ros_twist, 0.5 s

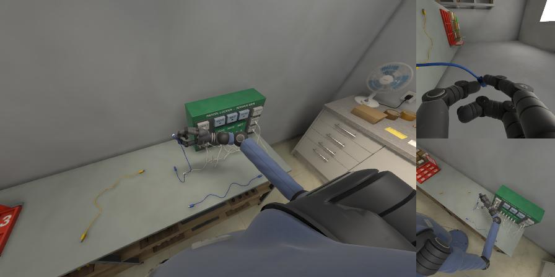R 689 -100 371, 35 92 15, 6 -18 98, 0, tips 0 -22 168, 15 4 173, -15 -25 119. Base. Head -24 47. Camera 128 -39 926, 62 -27 -73, -40 -92 0

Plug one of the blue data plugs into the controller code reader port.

twist: {linear: {x: -0.066, y: -0.220, z: -0.078}, angular: {x: 0.06, y: 0.30, z: -0.22}}
gripper: {position: 0.000}
thumb: {thumb_x: 0.000, thumb_y: 0.000, thumb_z: 0.000}
index: {index_x: 0.000, index_y: 0.000, index_z: 0.000}
middle: {middle_x: 0.000, middle_y: 0.000, middle_z: 0.000}
cmd_vel: {linear: {x: 0.000, y: 0.000}, angular: {z: 0.000}}
head: {pan: 0.00, tilt: 0.00}
